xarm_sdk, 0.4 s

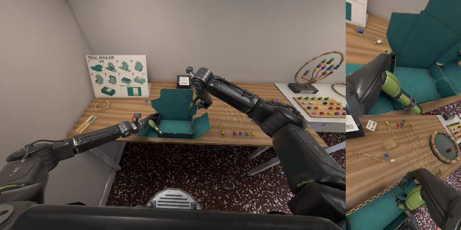R 548 -105 955, -3 34 -94, 49 -81 -31, 43, tips 15 18 124, 24 76 125, 6 76 126, -10 40 66, -22 39 60. L 505 76 846, 1 -87 -49, -99 -6 10, 96, tips 26 35 108, 20 -127 110, 4 -126 112, -12 -126 109, -28 -117 93. Base. Head 2 50. Camera 99 4 1417, 64 2 -77, 4 -100 0
right.set_servo_cartesian([548.3, -105.0, 955.3, -161.7, -8.4, 28.6])
right.set_gripper_position(385)
right.move_thumb(14.8, 17.6, 124.2)
right.move_index(23.9, 76.1, 125.4)
right.move_middle(6.4, 75.8, 125.6)
right.move_ring(-9.8, 40.2, 65.7)
right.move_little(-21.5, 38.7, 59.8)
left.set_servo_cartesian([505.5, 75.9, 846.0, 168.5, -60.1, -76.3])
left.set_gripper_position(850)
left.move_thumb(25.7, 35.3, 108.3)
left.move_index(20.1, -126.9, 109.6)
left.move_middle(3.7, -126.4, 111.9)
left.move_ring(-12.2, -126.1, 108.6)
left.move_little(-28.1, -116.7, 92.7)
base.move(0.0, 0.0, 0.0)
head.move(2.0, 50.0)

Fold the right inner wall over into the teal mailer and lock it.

right.set_servo_cartesian([548.7, -105.1, 955.0, -161.7, -8.4, 28.6])
right.set_gripper_position(272)
right.move_thumb(14.9, 24.0, 124.3)
right.move_index(23.9, 68.9, 125.4)
right.move_middle(6.4, 67.2, 125.7)
right.move_ring(-9.8, 39.6, 65.2)
right.move_little(-21.3, 38.6, 59.8)
left.set_servo_cartesian([506.2, 77.6, 838.2, 171.2, -59.8, -78.7])
left.move_thumb(15.0, 31.6, 110.7)
left.move_index(21.1, -125.9, 109.6)
left.move_ring(-12.2, -125.4, 108.6)
left.move_little(-28.1, -118.3, 91.8)
base.move(0.1, 0.0, 0.0)
